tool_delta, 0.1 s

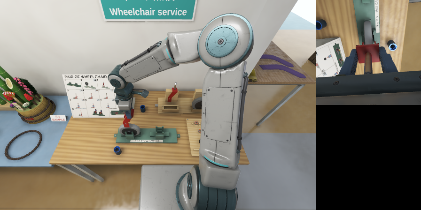R -139 548 397, -1 100 0, -1 0 -100, 40. Base. Head 0 51. Camera 799, 0 78 63, 100 0 0

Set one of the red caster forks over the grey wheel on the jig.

R500500523500500500490 B500500500
